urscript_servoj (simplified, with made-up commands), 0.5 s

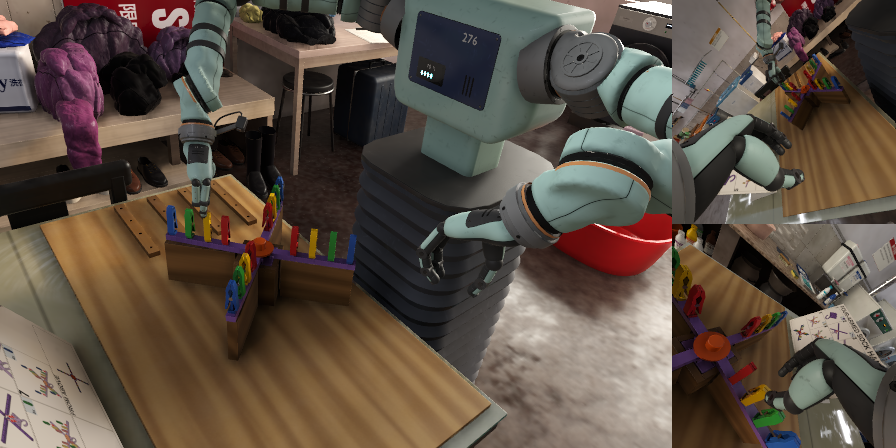R joints 83 59 -103 96 107 -24 -7, 496 -155 197, 0 1 -100, 54 84 0, 14, tips 13 21 104, 12 58 105, 6 37 62. L joints 38 87 -32 103 142 -78 -28, 417 336 341, 0 -1 -100, -34 94 -1, 31, tips 12 -18 104, 18 -61 105, 4 -62 105. Torso joints 358. Base. Camera 831 577 703, -56 -62 -55, -78 62 9
right: servoj([1.4468, 1.0309, -1.8039, 1.6773, 1.8736, -0.4197, -0.1136])
right: rq_move(210)
right: set_thumb([0.013, 0.021, 0.104])
right: set_index([0.012, 0.058, 0.105])
right: set_middle([0.006, 0.037, 0.062])
left: servoj([0.6637, 1.5246, -0.5635, 1.7973, 2.4733, -1.3696, -0.4939])
left: rq_move(157)
left: set_thumb([0.012, -0.018, 0.104])
left: set_index([0.018, -0.061, 0.105])
left: set_middle([0.004, -0.062, 0.105])
set_torso([0.358])
set_base([0.000, 0.000, 0.0000])

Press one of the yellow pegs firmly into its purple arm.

right: servoj([1.4374, 1.0403, -1.8011, 1.6820, 1.8848, -0.4231, -0.1383])
right: rq_move(209)
right: set_thumb([0.012, 0.021, 0.104])
left: servoj([0.6657, 1.5255, -0.5634, 1.7974, 2.4748, -1.3715, -0.4924])
left: set_index([0.018, -0.060, 0.105])
set_torso([0.357])
set_base([0.000, 0.000, -0.0002])
